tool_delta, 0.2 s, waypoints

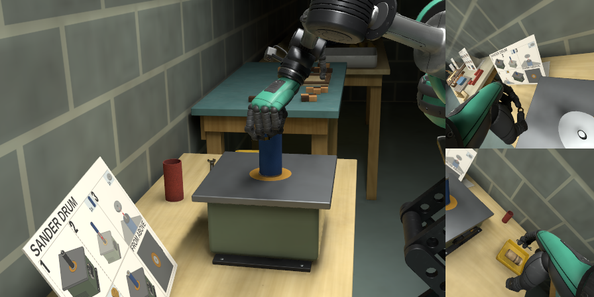R 225 293 1600, 1 100 1, -100 1 7, 76, tips 15 1 125, 24 92 126, 6 92 125, -10 40 66, -22 39 59. L 80 353 1172, 0 100 0, 81 0 59, 2, tips 18 -34 106, 19 -57 108, 6 -44 65, -10 -42 58, -21 -41 52. Base. Camera 633, -1 30 95, 100 4 0

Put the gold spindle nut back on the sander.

R499500501500501501501t500499500i500500500m500500500r500500499l501500499 L507506475500499481498t500497498i501503498m500500500r500500500l500500500 B500500500
